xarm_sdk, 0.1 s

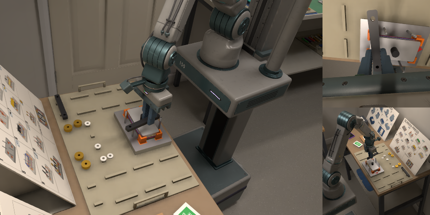R 468 158 106, 1 0 -100, 9 -100 0, 15. Base. Camera 878 689 746, -49 -57 -66, -83 54 14
arm.set_servo_cartesian([467.8, 157.5, 106.5, -179.9, -0.8, 5.2])
arm.set_gripper_position(119)
base.move(0.0, 0.0, 0.0)

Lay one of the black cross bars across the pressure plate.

arm.set_servo_cartesian([442.1, 146.2, 102.4, -179.9, -0.3, -3.8])
arm.set_gripper_position(65)
base.move(-0.1, 0.0, 0.0)
